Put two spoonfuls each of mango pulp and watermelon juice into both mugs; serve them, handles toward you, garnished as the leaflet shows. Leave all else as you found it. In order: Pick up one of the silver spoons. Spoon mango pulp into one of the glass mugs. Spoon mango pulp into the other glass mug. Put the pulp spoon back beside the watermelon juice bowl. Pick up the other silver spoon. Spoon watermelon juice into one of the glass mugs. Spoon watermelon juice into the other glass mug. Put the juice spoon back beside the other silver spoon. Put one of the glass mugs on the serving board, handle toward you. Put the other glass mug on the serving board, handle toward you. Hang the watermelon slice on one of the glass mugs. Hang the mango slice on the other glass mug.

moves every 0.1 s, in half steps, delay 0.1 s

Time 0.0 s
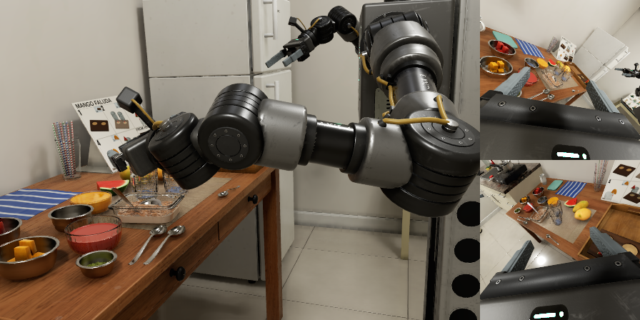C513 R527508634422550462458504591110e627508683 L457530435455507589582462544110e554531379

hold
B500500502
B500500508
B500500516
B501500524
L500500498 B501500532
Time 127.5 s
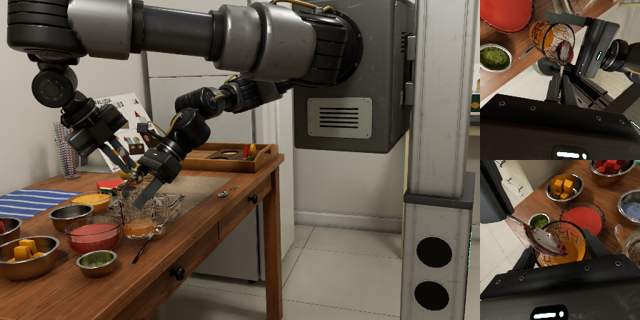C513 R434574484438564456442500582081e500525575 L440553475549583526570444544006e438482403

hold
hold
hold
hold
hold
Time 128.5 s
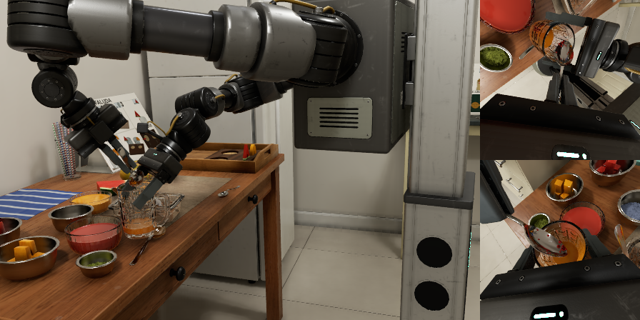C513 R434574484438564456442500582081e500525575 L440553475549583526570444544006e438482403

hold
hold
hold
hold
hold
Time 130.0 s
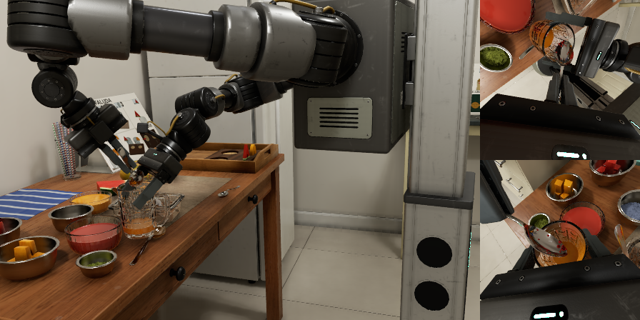C513 R434574484438564456442500582081e500525575 L440553475549583526570444544006e438482403

hold
hold
L499504496512506517500
L496508493525514533500
L493510488537522546500
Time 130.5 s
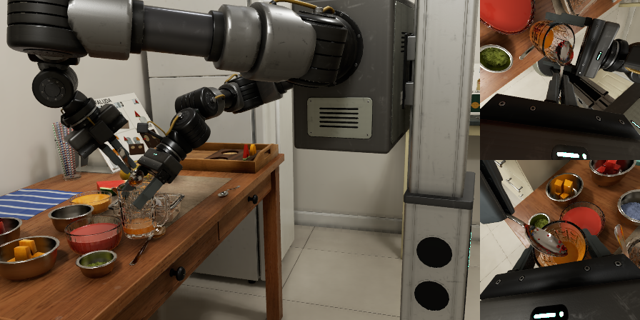C513 R434574484438564456442500582081e500525575 L439553475547584528573446542006e438483401

L490510489542524551500
L484512490543524555500
L477512495541524555500
L453510497530520546500
L428508502518514537500
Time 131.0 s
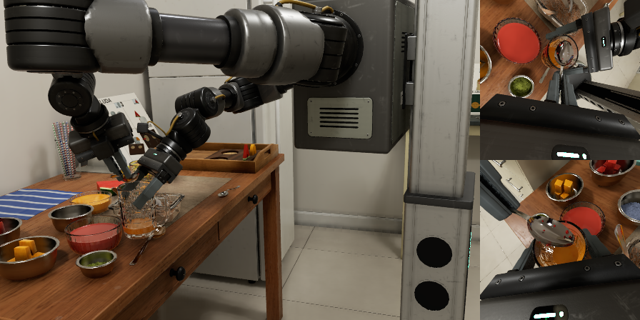C513 R434574484438564456442500582081e500525575 L436556472517585550596474511006e448489381

L410510508507510530500e493496513
Re498494500 L409520512500506525500e481496528
L427546512492504517500
L452576511485502511500
L473596512482500506500
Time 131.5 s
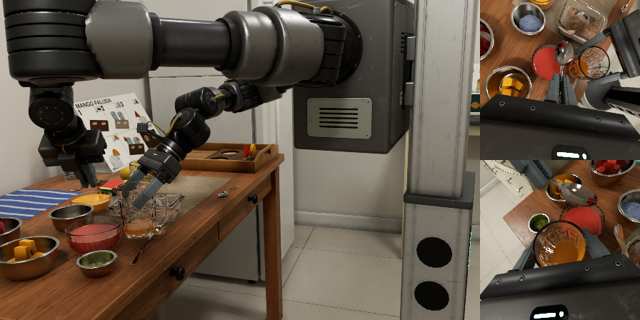C513 R434574484438564456442500582081e500525575 L416561474502584554600498501006e446491383

L483596512483498502500
L491582510488498499500
L498564508494500501500
L501546506498500501500
L502534509
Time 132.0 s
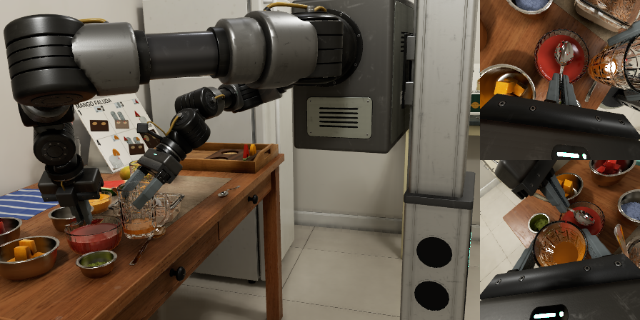C513 R434574484438564456442500582081e500525575 L412583476500590544600500501006e440498394

L502526509498500500500
L502520511
L502512509
hold
hold
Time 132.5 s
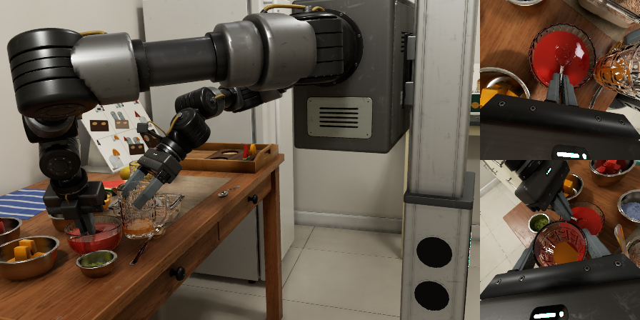C513 R434574484438564456442500582081e500525575 L412589479500590543600500501006e438501398

hold
hold
hold
hold
hold
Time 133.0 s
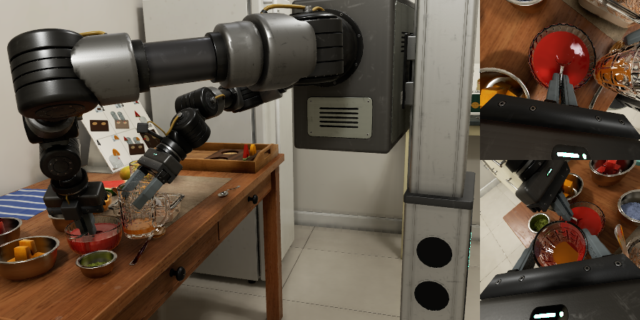C513 R434574484438564456442500582081e500525575 L412589479500590543600500501006e438501398

hold
hold
L500498500502500500500
L500496500506500501500
L500496500508500500500
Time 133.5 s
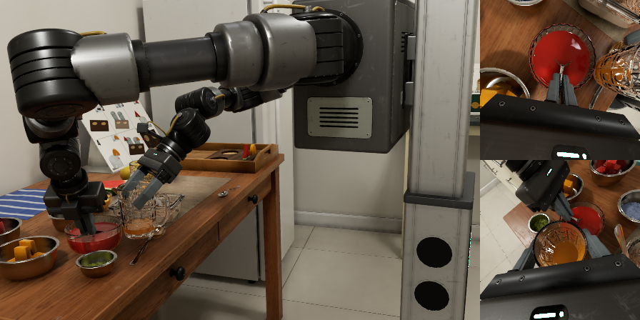C513 R434574484438564456442500582081e500525575 L412589479500590543600500501006e439502398

L500496498510500500500
L502498500508500500500
L502498499508498500500
L502496500508500500500
L500496500510500500500
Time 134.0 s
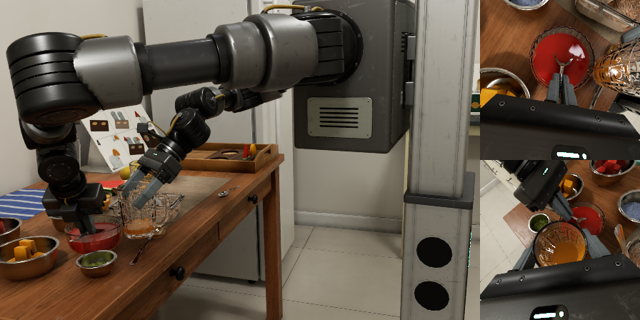C513 R434574484438564456442500582081e500525575 L412589478500587550600500501006e440503394

L500496500510500500500
L500498498508500500500
L502498500
L502498500502500500500
hold
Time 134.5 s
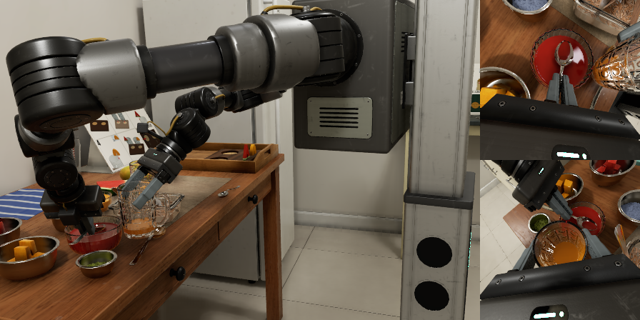C513 R434574484438564456442500582081e500525575 L412588478500583555600500501006e442504391

hold
L502498500504500501500
L502498500510500500500
L500496500513500499500
L500496498513500499500
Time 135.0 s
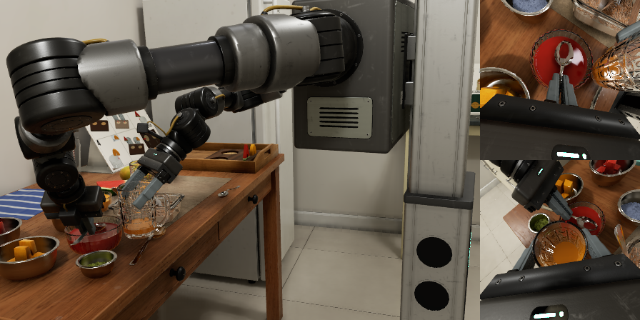C513 R434574484438564456442500582081e500525575 L412588478499582558600500501006e443505389

L502496500512500501500
L502496500512500501500
hold
L500498500
hold
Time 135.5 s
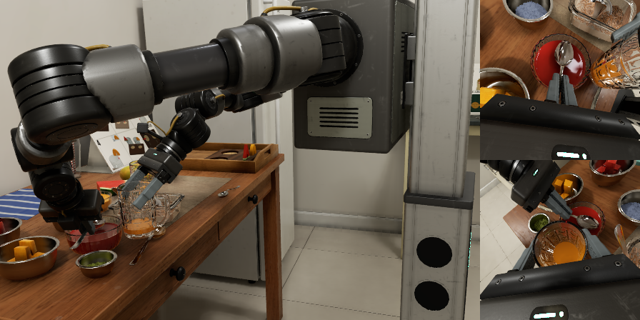C513 R434574484438564456442500582081e500525575 L412587478500576565600500501006e445507386

hold
hold
L502500500490500500500e491484514
L502502499477500501500
L502502500469500501500
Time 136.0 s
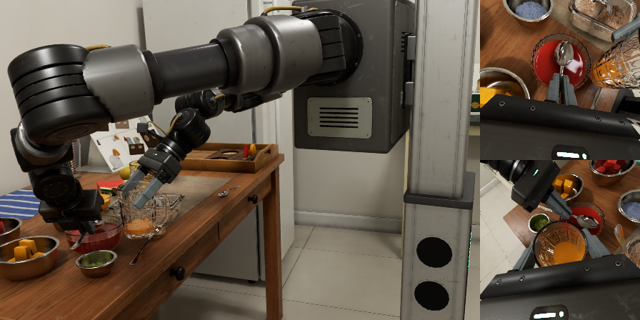C513 R434574484438564456442500582081e500525575 L412588478500577564600500501006e444506386

L502504500469500499500
L500506502471500499500
L500506500477500501500
L500504500484500500500
L502502500490500500500
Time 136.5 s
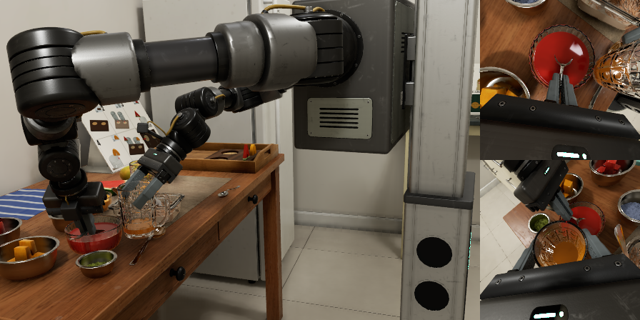C513 R434574484438564456442500582081e500525575 L412589478499590544600500501006e439501397

hold
hold
L500500500
L500494498506500499500
L502460490546500498500
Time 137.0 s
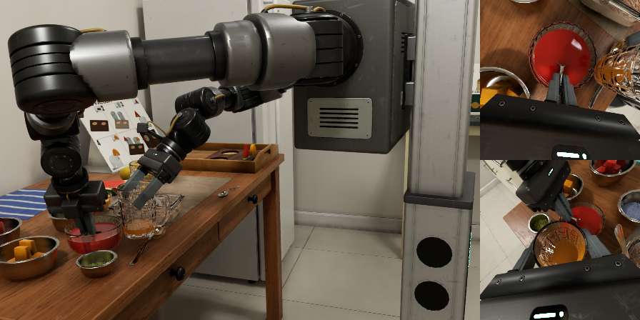C513 R434574484438564456442500582081e500525575 L412589478500592540600500501006e438500400

L502420482584500499500
L501416486575500503500
L501438506
L500466516504500501500
L499480504490500500500
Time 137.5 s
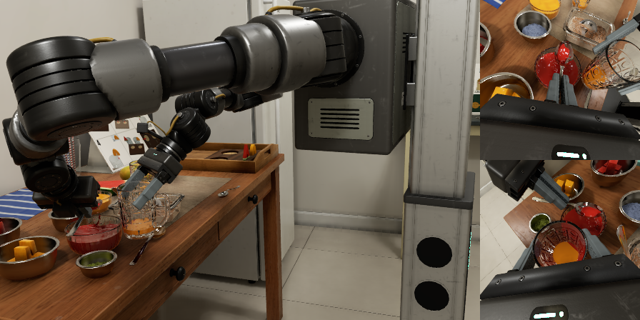C513 R434573483438564456442500582081e500525575 L412576476499567574600500501006e449505379

L500488490490500500500
hold
hold
hold
hold
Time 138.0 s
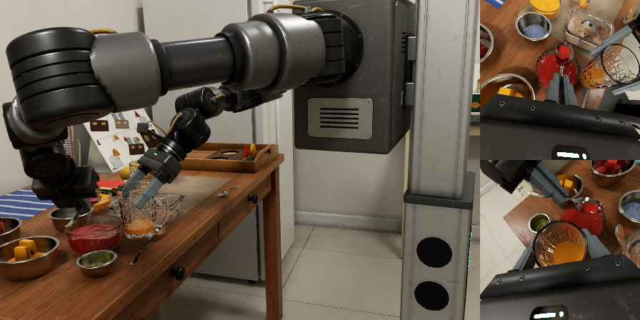C513 R434574484438564456442500582081e500525575 L412573476499571571600500501006e448502379

hold
hold
hold
hold
hold
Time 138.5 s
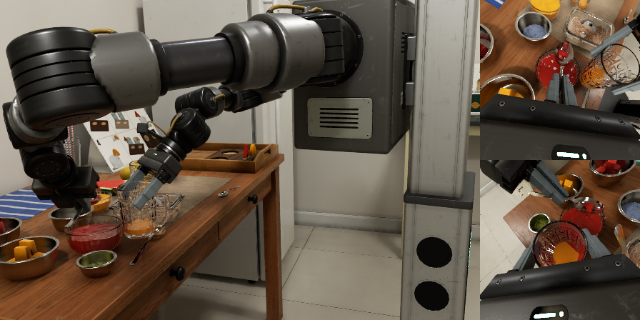C513 R434574484438564456442500582081e500525575 L412573476499571571600500501006e448502379

hold
hold
hold
hold
hold
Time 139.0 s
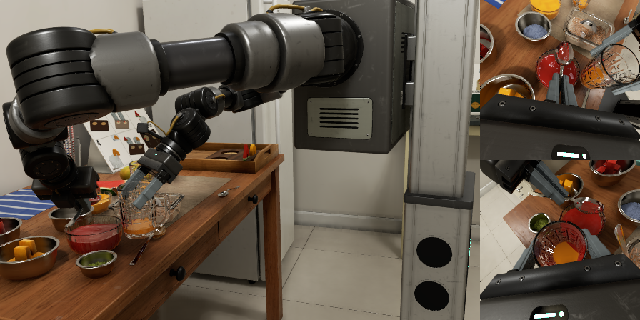C513 R434574484438564456442500582081e500525575 L412573476499571571600500501006e448502379

hold
hold
hold
hold
hold
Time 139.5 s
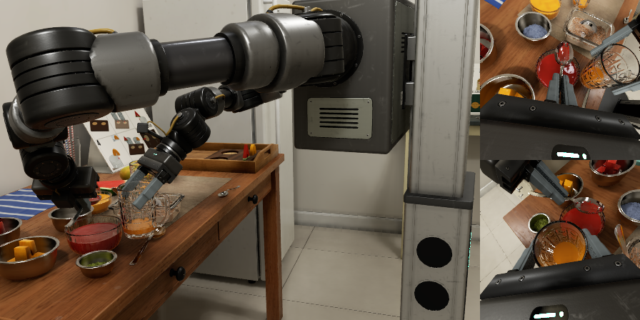C513 R434574484438564456442500582081e500525575 L412573476499571571600500501006e448502379

hold
hold
hold
hold
hold
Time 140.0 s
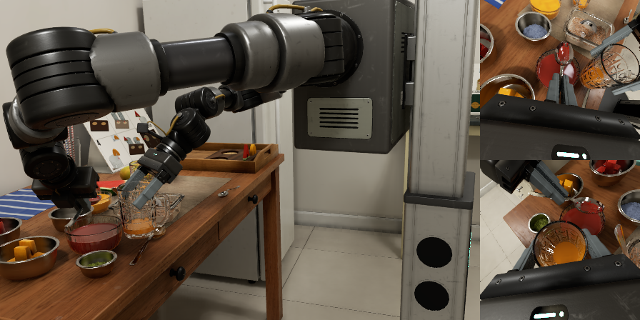C513 R434574484438564456442500582081e500525575 L412573476499571571600500501006e448502379

hold
hold
hold
hold
hold
